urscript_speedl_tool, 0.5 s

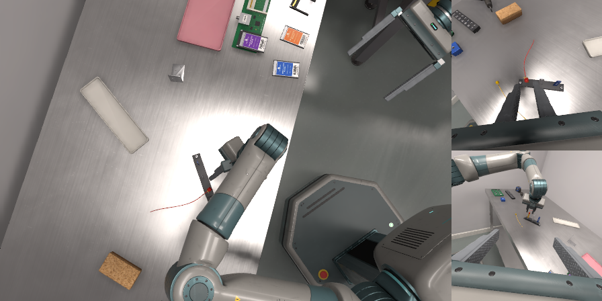R 345 794 279, -71 46 -53, -64 -10 76, 128. L -19 986 27, -45 84 -31, -57 0 82, 31. Camera 1098, 0 99 12, 100 0 0

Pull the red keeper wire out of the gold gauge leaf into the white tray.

speedl(in_tool([0.000, 0.000, 0.000, 0.00, 0.00, 0.00]), a=5) # right
rq_move(0) # right
speedl(in_tool([-0.002, 0.001, 0.032, 0.00, 0.00, 0.00]), a=5) # left
rq_move(199) # left
